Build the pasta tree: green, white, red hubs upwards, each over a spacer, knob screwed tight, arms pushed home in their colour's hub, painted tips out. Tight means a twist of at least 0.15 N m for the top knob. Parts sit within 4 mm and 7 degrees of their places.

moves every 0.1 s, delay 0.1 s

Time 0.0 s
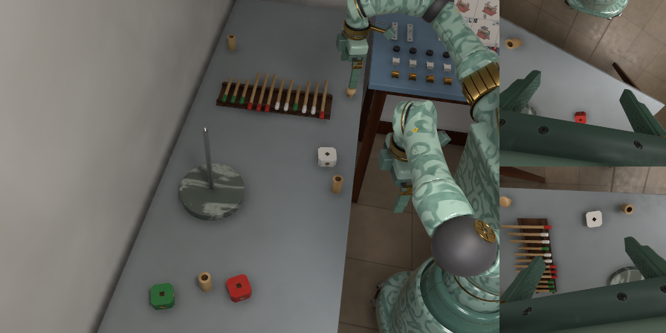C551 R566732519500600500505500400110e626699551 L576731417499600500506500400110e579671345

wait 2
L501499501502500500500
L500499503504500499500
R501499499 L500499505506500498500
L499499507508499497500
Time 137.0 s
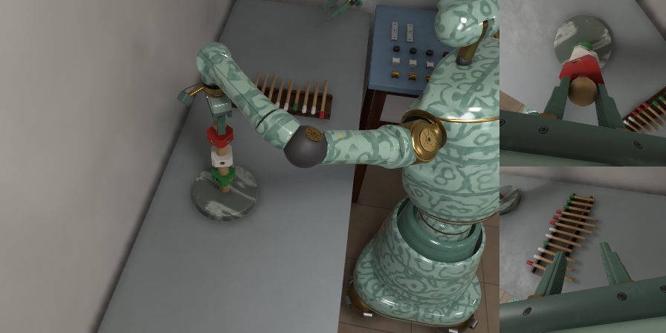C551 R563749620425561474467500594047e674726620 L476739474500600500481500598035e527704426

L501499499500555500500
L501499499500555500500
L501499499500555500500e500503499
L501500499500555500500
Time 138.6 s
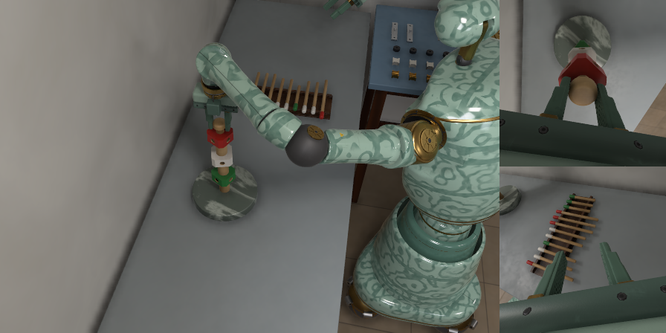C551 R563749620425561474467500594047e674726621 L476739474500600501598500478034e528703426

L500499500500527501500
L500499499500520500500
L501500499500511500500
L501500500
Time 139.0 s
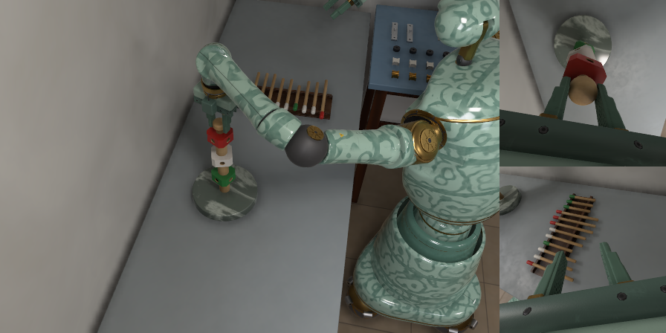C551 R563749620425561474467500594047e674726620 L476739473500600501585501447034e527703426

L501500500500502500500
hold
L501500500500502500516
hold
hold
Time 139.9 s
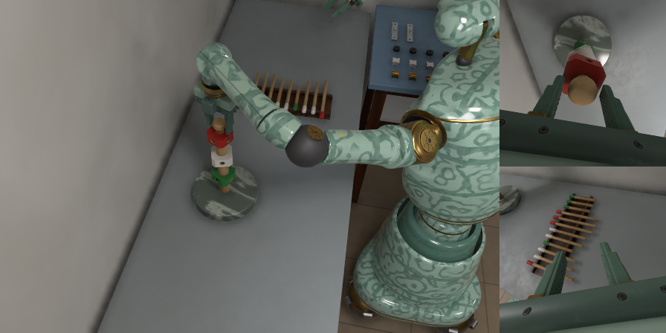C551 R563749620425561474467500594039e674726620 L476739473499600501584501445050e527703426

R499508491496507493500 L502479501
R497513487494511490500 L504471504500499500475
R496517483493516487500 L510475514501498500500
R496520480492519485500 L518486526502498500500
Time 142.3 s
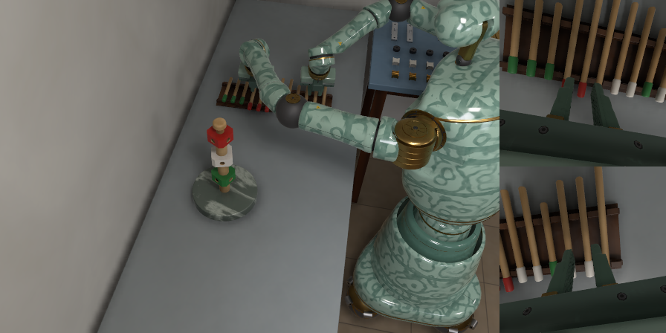C551 R552797571503595531599501488025e611722585 L502794571505595530598501480025e526737488

L501507508
L500502502
R501499500
hold
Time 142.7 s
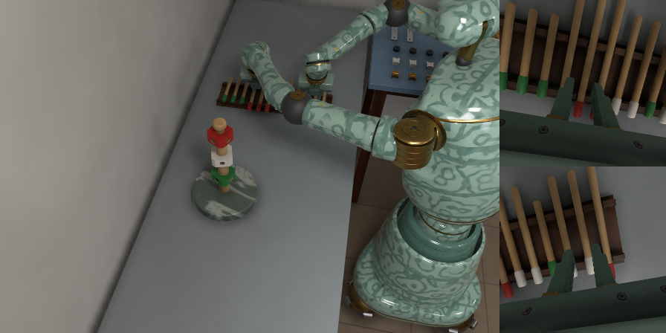C551 R551799569506595532598500482025e609723582 L503798576505595532598501482025e530739493

hold
B502501500
B505503500
B509504500
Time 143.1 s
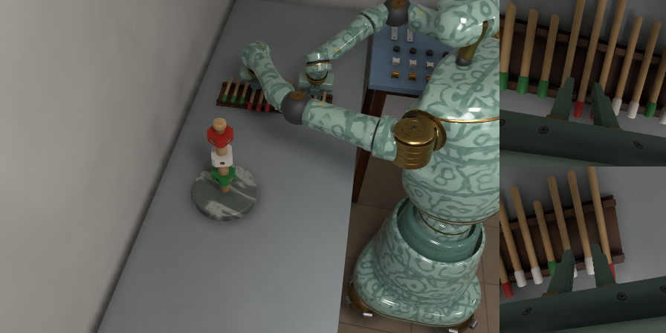C551 R551799569505595532598500482025e609723582 L503798576505595532598501482025e529739493

B512506499
R500500500 B514507499
B515507499
B515508500
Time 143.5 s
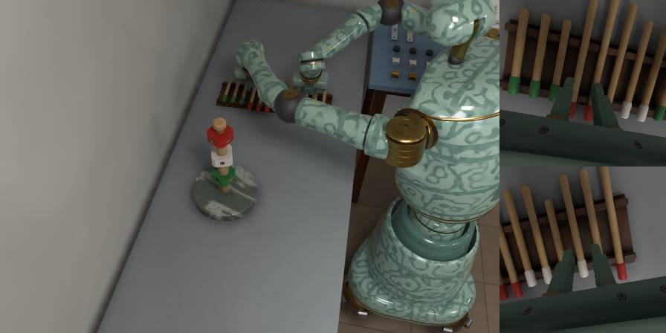C551 R546799571506595532598500482025e604723584 L497798578505595532598501482025e524740495

B514508500
B513506499
B510505499
B507504500
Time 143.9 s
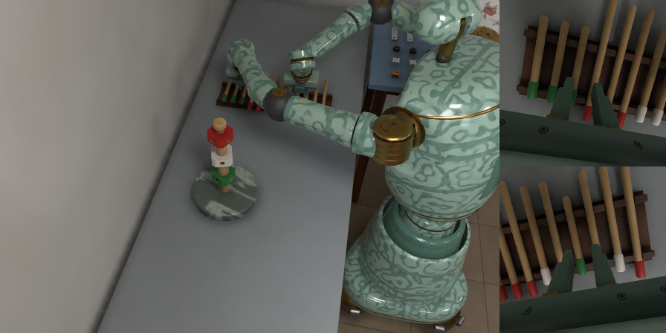C551 R539799573506595532598500482025e597723586 L490798580505595532598501482025e517739497

L501499499
hold
hold
hold
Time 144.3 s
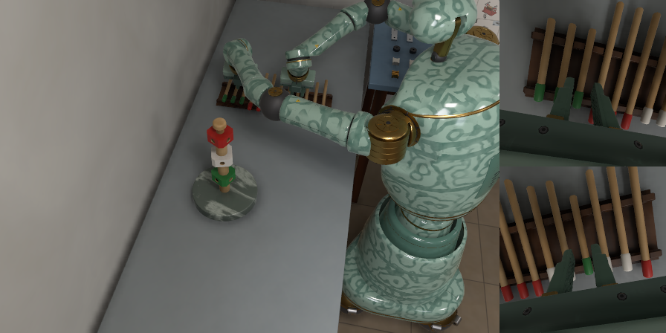C551 R537799573506595532598500482025e595723586 L488798581505595532598501482025e515740497

hold
R500506500 L500506500
R500514500 L500513500
R500521500 L500521500
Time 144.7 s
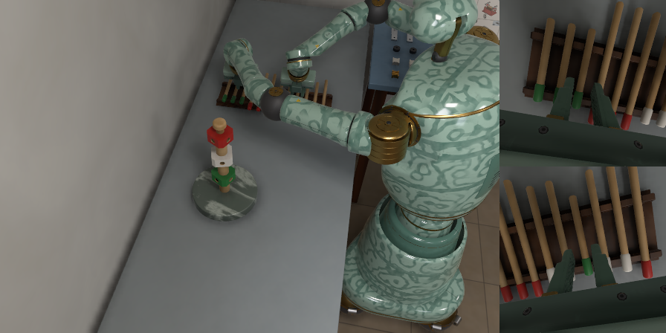C551 R537800573506595532598500482025e595724586 L489799581505595532598501482025e515740497

R500524500 L500524500
R500517500 L501517501
R500509500 L501509500
hold
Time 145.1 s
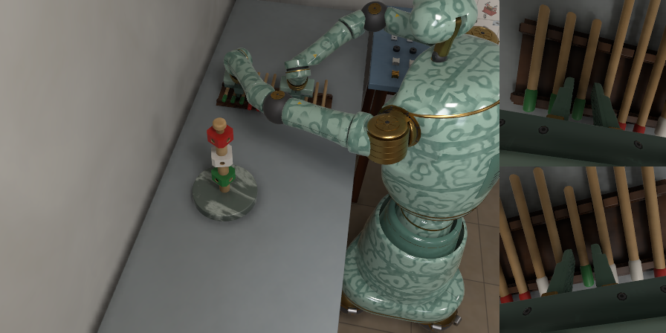C551 R537809574506595532598500481025e594730585 L488809581505595532598501482025e517745499

hold
R500499499500500500476 L500499500500500500475
hold
hold
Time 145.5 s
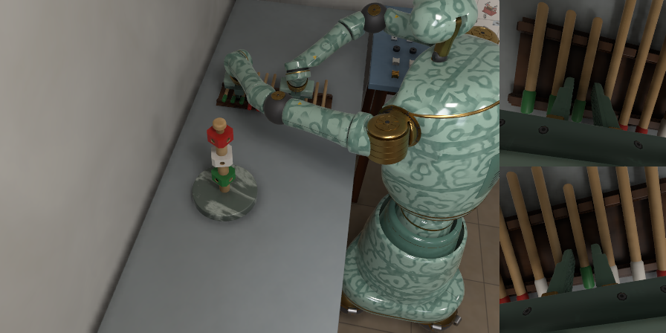C551 R537810573506595532598500482025e594731585 L488809581505595532598501482024e518746499

R501500500
hold
hold
R501499500 L500496500
L500491499
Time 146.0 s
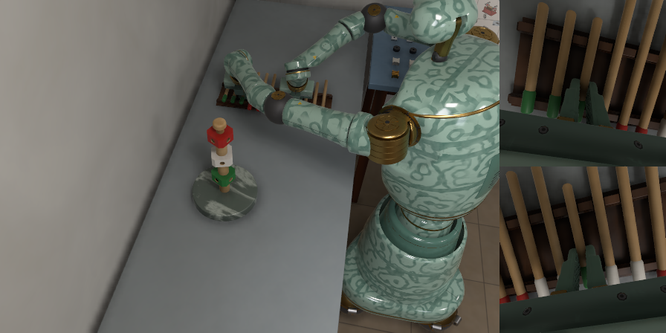C551 R537810573506595532598500482011e594731585 L488809581505595532598501482011e518746499

R501498500 L500479498
R501496500 L498468496
R500494500 L491460489
R500492499 L485456482
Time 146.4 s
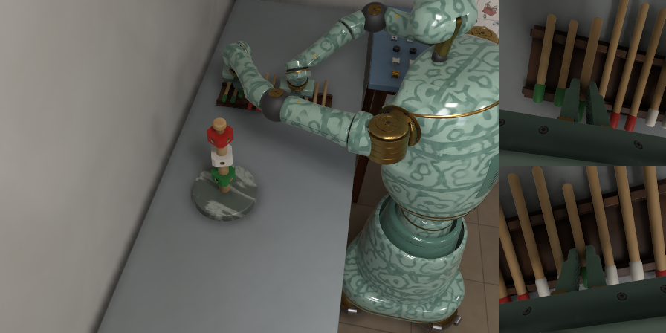C551 R537809574506595532598500482011e594731585 L487799580505595532598501482011e515741497

R500490499 L479456475502504501500
R501488499 L476456471504509503500
R500487499 L475456471508515505500
R500487500 L474455472511520507500
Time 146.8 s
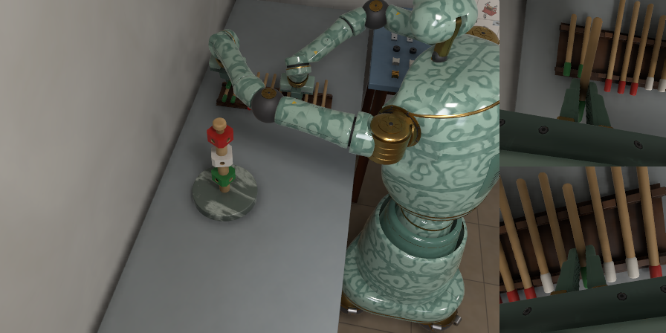C551 R537805573506595532598500482011e594728585 L477779568504593536596506473011e509731486

R501488500 L474455472512522509500
R501488500 L474456472513523511500
R501490500 L475458473512522512500
R500492500 L477461475511520511500
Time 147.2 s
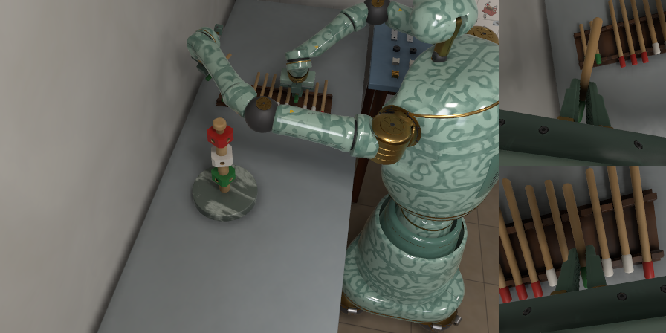C551 R537800573506595532598500482011e595724586 L465759556506586551579527446011e505725472

R500494500 L484471482509515509500
L491482489506509506500
R501498500 L496491495502504503500
R501499500 L499497499
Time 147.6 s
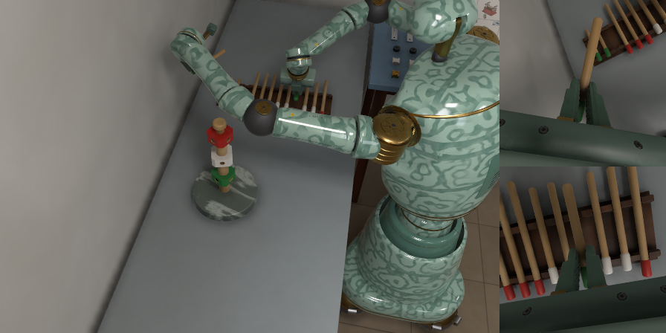C551 R537798573506595532598500482011e595723586 L459748549507580560564542436011e504721466

hold
hold
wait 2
B500500503
B500500513
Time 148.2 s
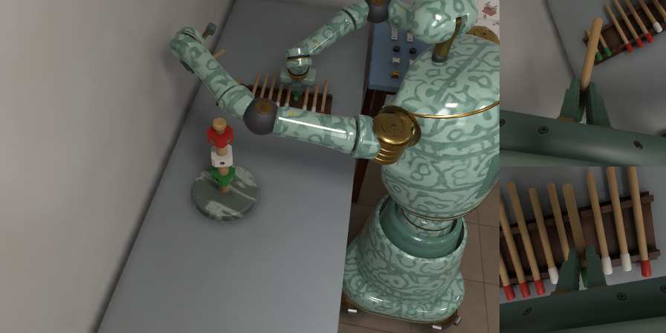C551 R537798573506595532598500482011e595723586 L459748549507580559563542435011e504721466

B500500527
L500499498501500500500 B500501541
B500501553
B500501562
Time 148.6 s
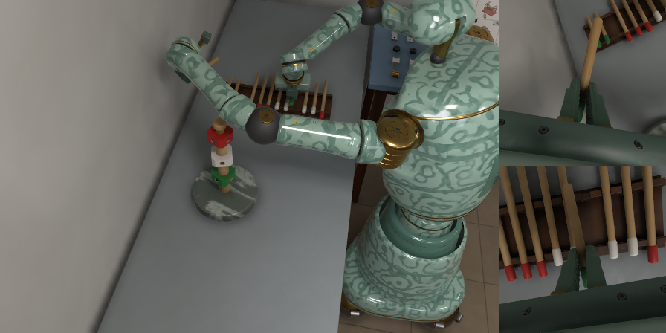C551 R530798565503595532599500489011e587723582 L454748535502580560568543440011e506721455

B499501567
B499501570
B500501571
B500501567
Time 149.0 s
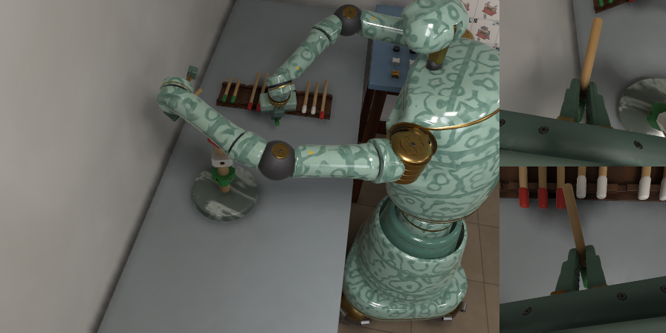C551 R515798540497595532600500510011e568723568 L447748494490580559579543456011e514721427

B500501560
B500501552
B500501541
B499500528
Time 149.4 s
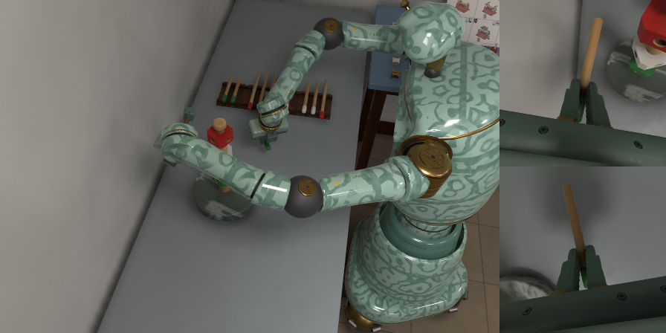C551 R506798514491595531596500528011e553723551 L448748457479580557586543471011e527721403

B499500513
R501499501
hold
hold
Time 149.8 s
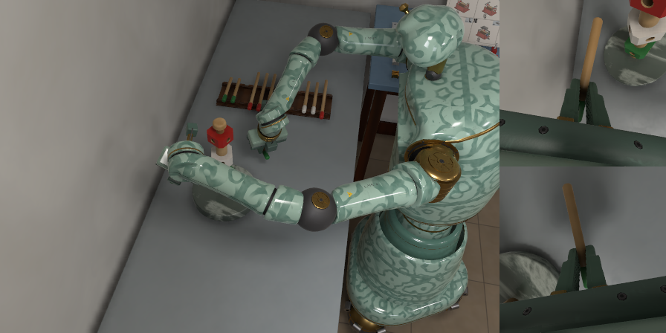C551 R505798507489595531594500533011e549723546 L450748446476580555587543476011e531721397

hold
hold
hold
R500499500499493499500 L504493504
R499498499498485497500 L507487508
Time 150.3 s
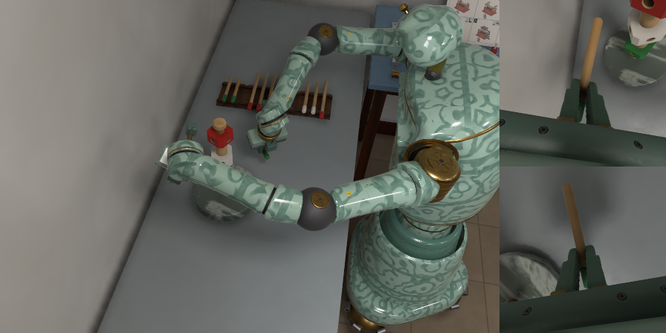C551 R505798507489595530594500533011e549723547 L450748447476580555587543476011e531721397

R498496498496474495500 L507487509500502502500
R497495497494463493500 L502494505501504503500
R495495497494457494500 L490511493502506505500
R495495496494455496500 L480528483502508508500
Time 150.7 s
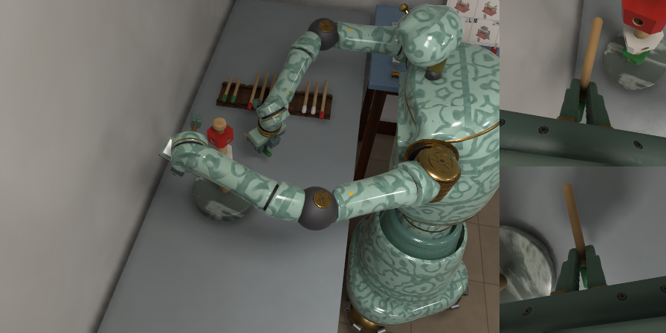C551 R504796506486597520574497567011e550721552 L452744449476579556585545473011e531720397

R496495496495455498500 L477538479502509509500
R496494497496454500500 L480542480501509510500
R496494497496454502500 L493545491501508511500
R496494496496454504500 L507548502501508511500
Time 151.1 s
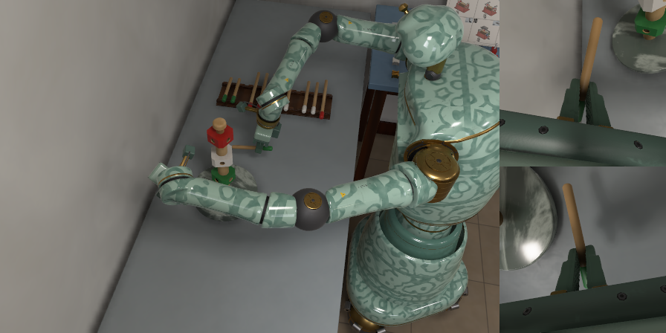C551 R502794504482598501513501599011e551721561 L443760441474574562575556464011e529728401

R496494496496454507500 L517548510501509510500
R496494496496456508500 L522546515501508510500
R494494494497463508500 L522538517501506508500
R493495492498472508500 L520528515501505506500
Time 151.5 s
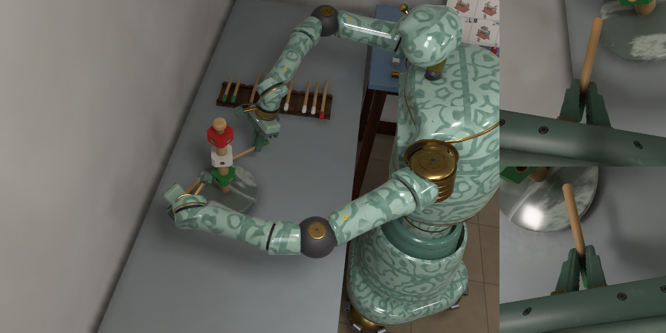C551 R500792503478596482446504584011e553722569 L448782445471569566560567456011e534743391

R493497492499484505500 L514514511501503503500
R495499494500494502500 L509504507
R498500496 L504500503
hold
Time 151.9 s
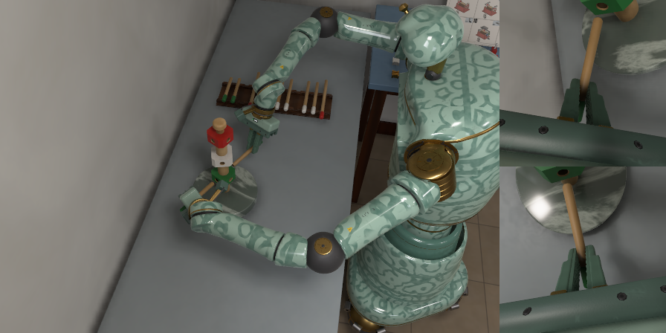C551 R496791499477594474425500566011e553724569 L454790450470567568554571454011e538748386

R500499500500500500500
hold
hold
R500500499 L502499502
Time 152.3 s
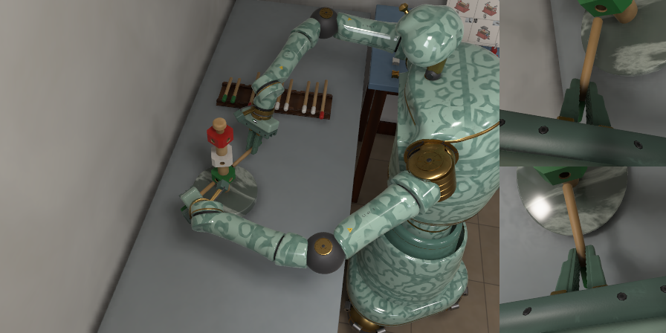C551 R496791499477594474425500566011e552724568 L455790450470567568554571454011e538748386

R499500498 L503499503
R497499496 L504500504
R496499494 L506500506
R496499494 L506499506
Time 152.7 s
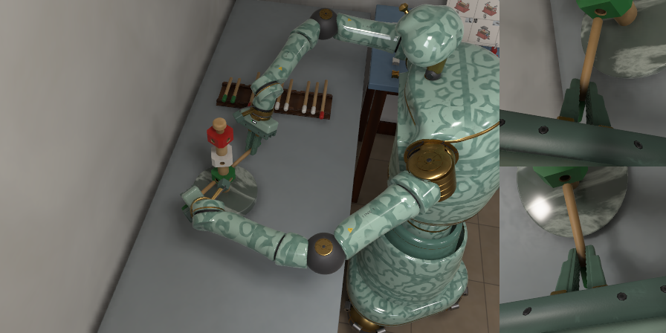C551 R495791498477594474425500566011e552724567 L455790452470567568554571454011e538748386

R497499495 L505499506
R498499497 L504499504
R499499498 L503500503
L503500504
